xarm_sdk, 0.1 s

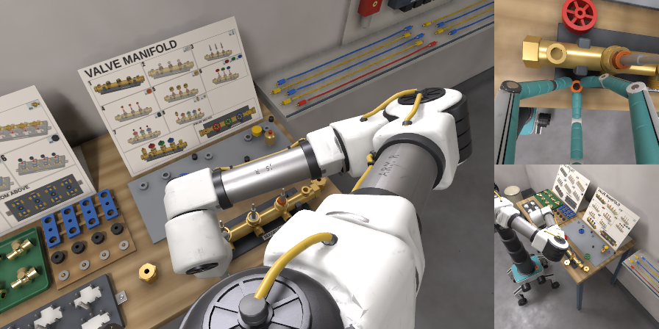R 291 -213 22, 23 -9 -97, -28 -96 2, 14, tips 0 -14 199, 11 6 199, -11 7 199. Base. Camera 10 -193 769, 55 -20 -81, -38 -92 -3
arm.set_servo_cartesian([290.7, -213.1, 22.4, 178.5, -14.1, -16.1])
arm.set_gripper_position(66)
arm.move_thumb(0.0, -13.9, 198.8)
arm.move_index(11.3, 6.2, 199.0)
arm.move_middle(-11.0, 6.5, 198.8)
base.move(0.0, 0.0, 0.0)

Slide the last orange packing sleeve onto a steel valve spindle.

arm.set_servo_cartesian([290.8, -213.0, 21.7, 178.6, -14.1, -16.1])
arm.set_gripper_position(2)
arm.move_thumb(0.0, -5.0, 195.8)
arm.move_index(-2.5, -1.6, 194.0)
arm.move_middle(2.0, -0.9, 193.6)
base.move(0.0, 0.1, 0.0)
